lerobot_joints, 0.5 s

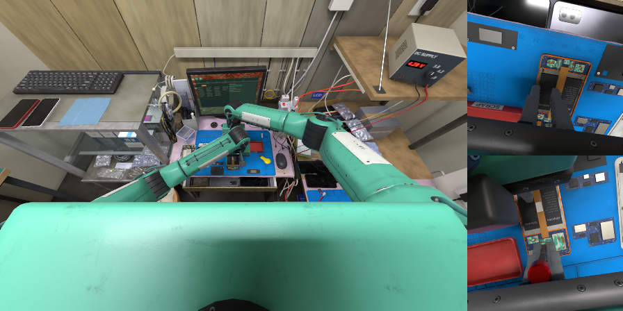R joints 63 7 -90 59 -99 82 53, 597 1 56, -25 2 -97, 3 100 1, 6. L joints 34 8 -61 87 29 -95 60, 515 -21 43, 7 1 -100, -1 100 1, 16. Torso joints 741. Base. Head 0 60. Camera 122 0 765, 49 0 -87, 0 -100 0
{"right_j1.pos": 63.0, "right_j2.pos": 7.1, "right_j3.pos": -89.6, "right_j4.pos": 58.6, "right_j5.pos": -99.4, "right_j6.pos": 81.8, "right_j7.pos": 53.4, "right_grip.pos": 6, "left_j1.pos": 33.7, "left_j2.pos": 8.2, "left_j3.pos": -60.9, "left_j4.pos": 86.7, "left_j5.pos": 29.2, "left_j6.pos": -95.0, "left_j7.pos": 59.5, "left_grip.pos": 14, "t1.pos": 741.1, "forward.pos": 0.0, "left.pos": 0.0, "turn_left.pos": 0.0, "pan.pos": -0.1, "tilt.pos": 60.1}

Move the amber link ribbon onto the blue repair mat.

{"right_j1.pos": 62.9, "right_j2.pos": 7.1, "right_j3.pos": -89.7, "right_j4.pos": 58.5, "right_j5.pos": -99.5, "right_j6.pos": 81.5, "right_j7.pos": 53.3, "right_grip.pos": 0, "left_j1.pos": 34.7, "left_j2.pos": 11.0, "left_j3.pos": -60.6, "left_j4.pos": 87.3, "left_j5.pos": 30.1, "left_j6.pos": -93.3, "left_j7.pos": 58.2, "left_grip.pos": 14, "t1.pos": 741.9, "forward.pos": 0.0, "left.pos": -0.1, "turn_left.pos": 0.0, "pan.pos": -0.1, "tilt.pos": 60.1}
